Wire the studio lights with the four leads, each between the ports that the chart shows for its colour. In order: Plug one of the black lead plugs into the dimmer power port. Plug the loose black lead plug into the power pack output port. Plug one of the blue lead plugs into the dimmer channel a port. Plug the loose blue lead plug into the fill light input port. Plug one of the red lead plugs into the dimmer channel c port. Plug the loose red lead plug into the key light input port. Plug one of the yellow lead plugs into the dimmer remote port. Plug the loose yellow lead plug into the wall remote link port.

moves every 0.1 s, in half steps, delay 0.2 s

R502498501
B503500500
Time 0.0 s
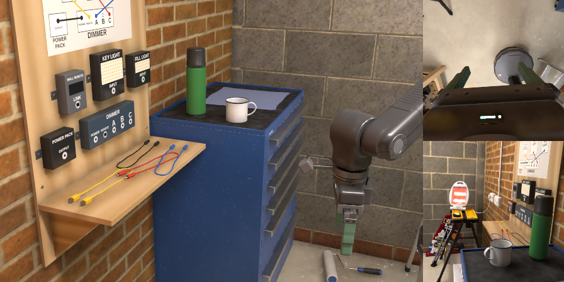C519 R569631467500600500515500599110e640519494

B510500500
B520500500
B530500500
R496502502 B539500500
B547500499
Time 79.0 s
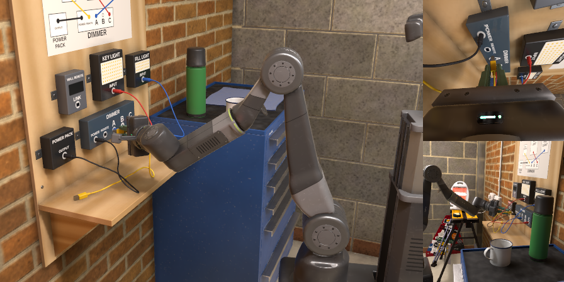C519 R432614589444512582498401513013e540557535

R488516512512504500500
R489514507509504501500
R490514506509502501500
R492510505
R498504503503502499500
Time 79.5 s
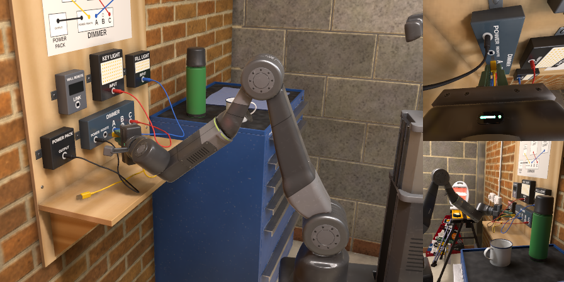C519 R428619592446503584498400502013e530561537

R502500501
hold
hold
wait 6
R500498500501504503500
R497498501502508504500
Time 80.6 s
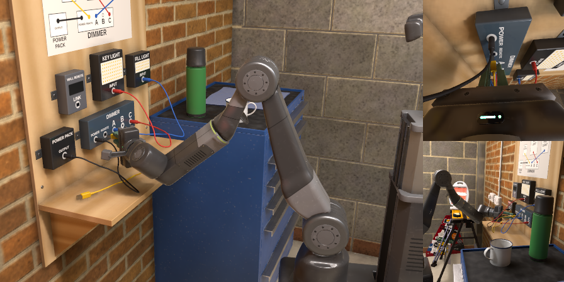C519 R427620593447502585498400501013e529562538

R495498501504510505500
R495496504504510505500
R492496505
R491498504502504501500
R491498504
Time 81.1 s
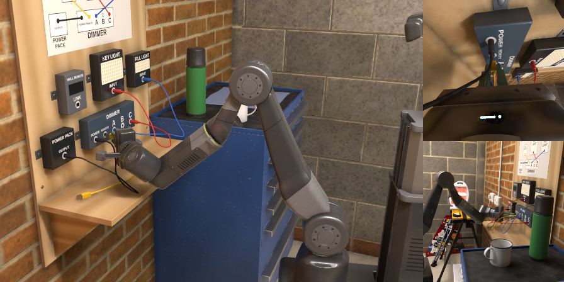C519 R425619594453498588501400499013e523564537

R488498505
R487498506
R484498507
R484498507
R482498508
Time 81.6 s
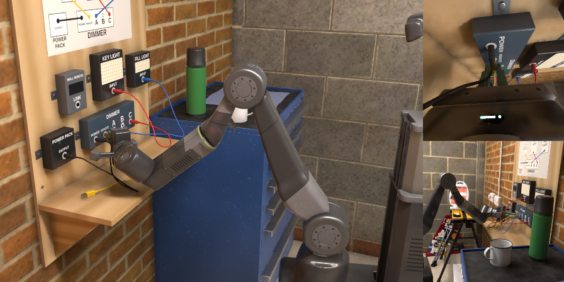C519 R423619594455498589501400498013e520566538

hold
hold
hold
hold
hold
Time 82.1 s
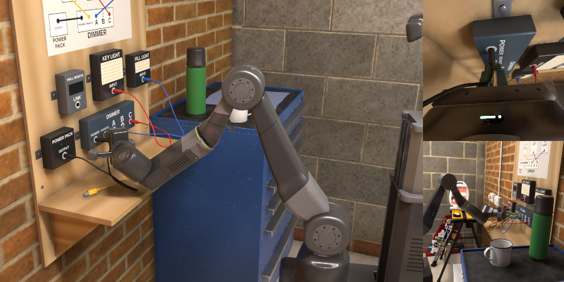C519 R422619595456498590501400498013e520567538

hold
hold
hold
hold
hold
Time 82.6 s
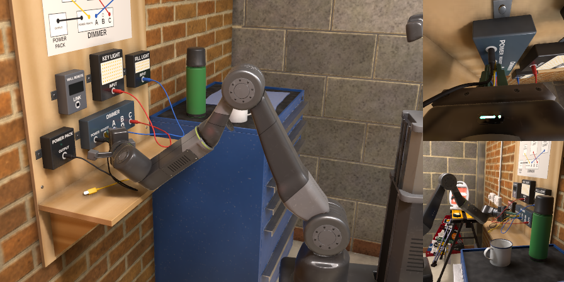C519 R422619595456498590501400498013e520567538

hold
hold
hold
hold
hold
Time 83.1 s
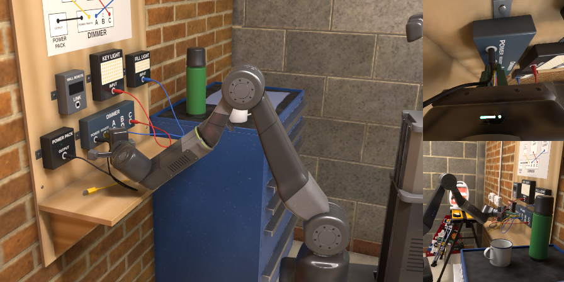C519 R422619595456498590501400498013e520567538

hold
hold
hold
hold
hold
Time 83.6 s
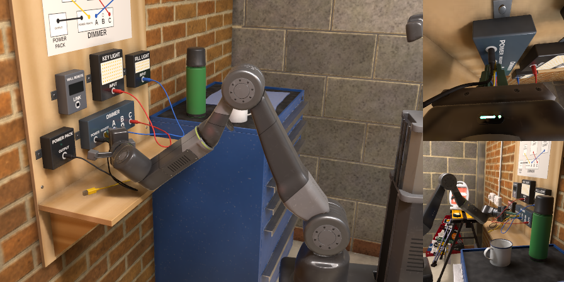C519 R422619595456498590501400498013e520567538

R495498504
R502498501499496502511
hold
hold
hold
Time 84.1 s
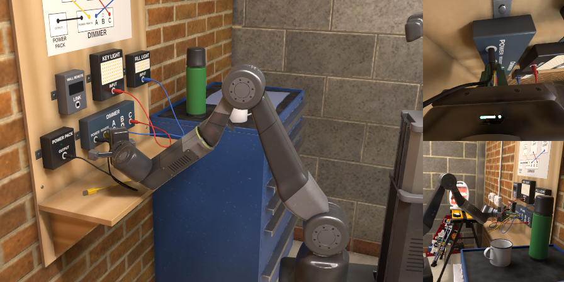C519 R422619595455498589502400499013e520566538

hold
hold
R504498498
R507498492
R511498486
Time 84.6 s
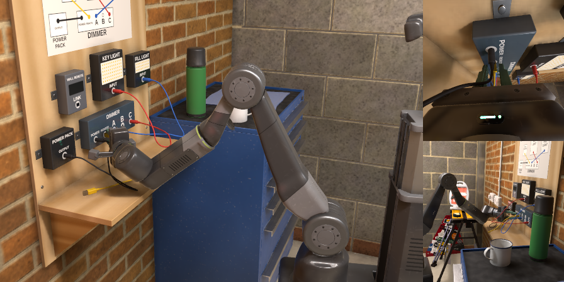C519 R421619595454498589502400499024e521566538

R519496476498500499500
R527494470494498499500
R537490469488496497500
R541488471481494496509
R535488476476494493500
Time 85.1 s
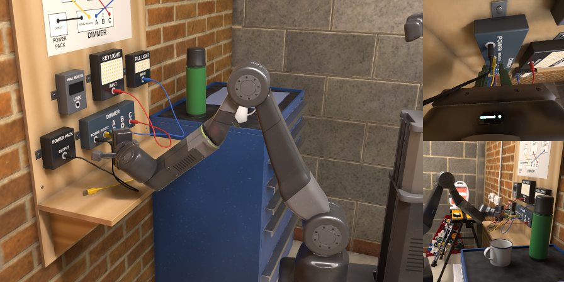C519 R426619589453501588501400502024e528562534

R526490480472492493500
R515492479469490493500
R508492479467490492500
R504494481466490491500
R504494481466490491500
